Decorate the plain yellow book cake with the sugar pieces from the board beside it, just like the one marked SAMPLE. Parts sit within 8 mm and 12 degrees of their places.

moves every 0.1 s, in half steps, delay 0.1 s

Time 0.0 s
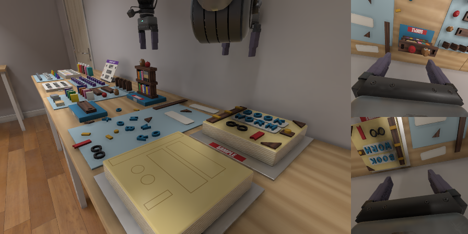C523 R559514417500600500436500577094e524490339 L472510480500600500436500577094e416391466

hold
B500503499
B499509498
B498518496
B497528494
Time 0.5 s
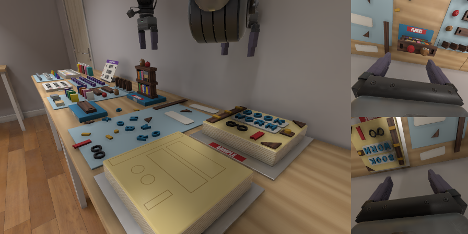C523 R557514418500600500437500577094e523490340 L471510482500600500436500577094e416391467

B497537492
B496544490
B496551488
B495557487
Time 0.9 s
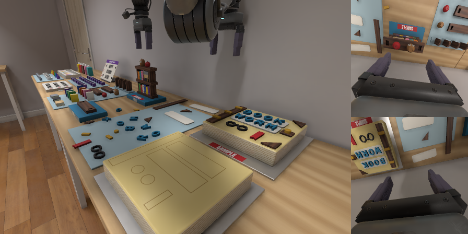C523 R547514427500600500439500579094e512490349 L463510493500600500439500579094e408391479

B495561486
B494564485
B494566485
B495567485
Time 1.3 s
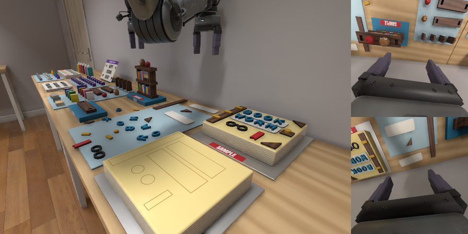C523 R530514445500600500443500582094e489490371 L449510516500600500443500582094e392391506

B495567484
B495566485
B494562486
B495558487
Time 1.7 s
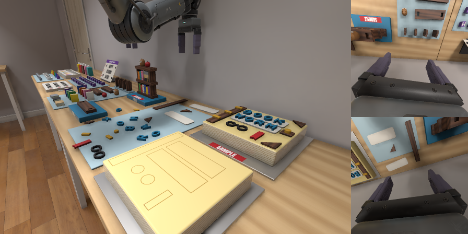C523 R516514461500600500446500584094e475490386 L438510534500600500446500584094e383391525

B496552488
B496546489
B496539491
B497531493
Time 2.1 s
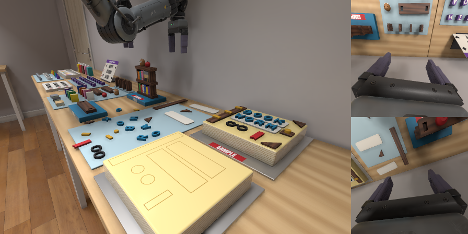C523 R504514476500600500449500586094e458490405 L429510552500600500449500586094e372391548

B498522495
B499512497
hold
hold
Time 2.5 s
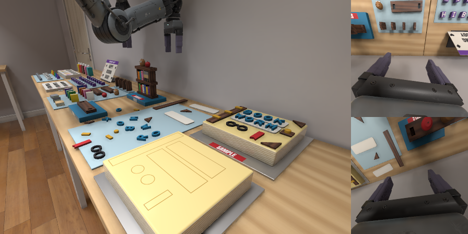C523 R501514480500600500450500587094e454490409 L427510557500600500450500587094e370392553

hold
hold
hold
hold
R503500503500500496500
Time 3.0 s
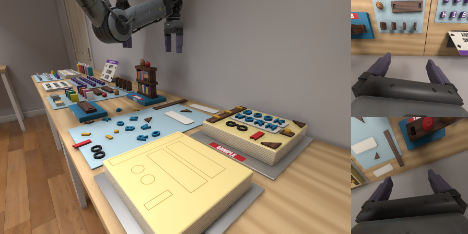C523 R501514480500600500450500587094e454490409 L427510557500600500450500587094e370391553

R510498511501500489500
R518494519504500482500
R523492531507498475500e511498496
R522490543510496469500e512496497
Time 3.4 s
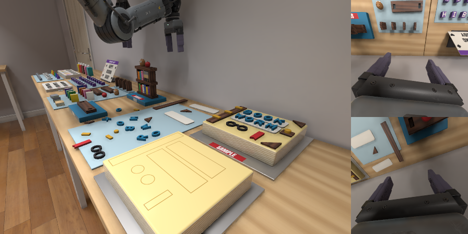C523 R504513483511599502450503587094e456490408 L427510557500600500450500587094e370391553

R521488556514494465500e520494494
R514486566519492463500e525492489
R499490574523486464500e527492488
R480496581527480470500e531490486
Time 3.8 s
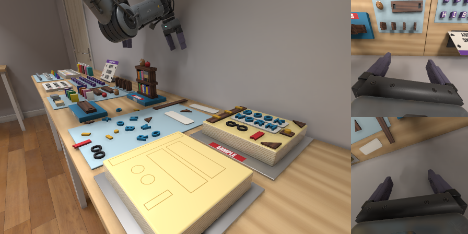C523 R508510496536592515447507585093e460488407 L427510557500600500450500587094e370391553

R460502596534470478500e537486486
R439506609535460485500e546474490
R425522591528456495500e557464491
R500496509500500500500 B500500500
